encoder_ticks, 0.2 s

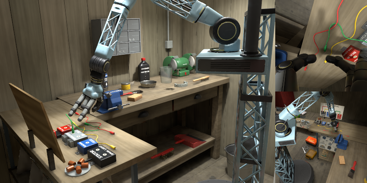R joints -13 55 17 103 -71 21 6, 727 288 71, 29 1 -96, 15 99 5, 26, tips 0 -26 158, 30 122 159, 0 24 160, -30 125 157. Torso joints 716. Base. Camera 33 1384 510, 34 -91 -25, -94 -34 -4
1903,2673,2246,3216,1244,2287,2120,26,0,-26,158,30,122,159,0,24,160,-30,125,157,716,0,0,2048

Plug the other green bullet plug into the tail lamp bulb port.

1948,2706,2290,3199,1195,2270,1985,26,0,-26,157,30,126,156,0,24,160,-30,125,157,714,0,0,2048
